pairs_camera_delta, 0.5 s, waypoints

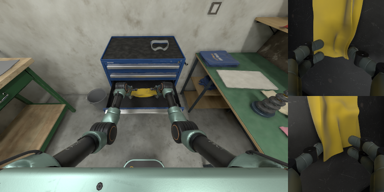R 107 -31 890, -20 14 97, 4 -99 15, 40, tips 0 -30 146, 12 28 146, -12 28 146. L -111 -26 888, 18 14 97, 6 99 -15, 40, tips 0 29 145, 12 -28 147, -12 -28 146. Base. Head 0 52. Camera 1385, 0 -62 -79

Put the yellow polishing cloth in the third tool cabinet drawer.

R: position x=+0 y=-5 z=-22 rotation rx=-0.2 ry=+0.0 rz=+0.2 grip=+1 thumb thumb_x=+0 thumb_y=-1 thumb_z=+0 index index_x=+0 index_y=+1 index_z=+0 middle middle_x=+0 middle_y=+0 middle_z=+0 | L: position x=+0 y=-5 z=-22 rotation rx=-0.3 ry=+0.8 rz=-0.1 grip=+1 thumb thumb_x=+0 thumb_y=+1 thumb_z=+0 index index_x=+0 index_y=-1 index_z=+0 middle middle_x=+0 middle_y=-1 middle_z=+0 | base forward=+0 left=+0 turn_left=+0.1 | head pan=+0.4 tilt=+0.0
